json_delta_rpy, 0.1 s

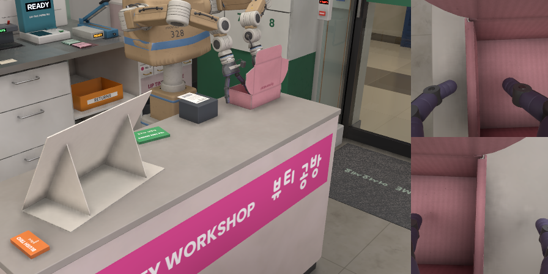R 500 -96 46, 42 -1 -91, -2 -100 0, 126, tips 0 -75 146, 0 74 147. L 505 107 46, 42 -2 -91, -2 -100 1, 52, tips 0 35 146, 0 -34 147. Base. Camera 1735 -1714 775, -60 68 -41, 75 66 0

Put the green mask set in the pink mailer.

{"right": {"position": {"x": -0.6, "y": -0.3, "z": 8.4}}, "left": {"position": {"x": 0.1, "y": 0.1, "z": 7.4}}}
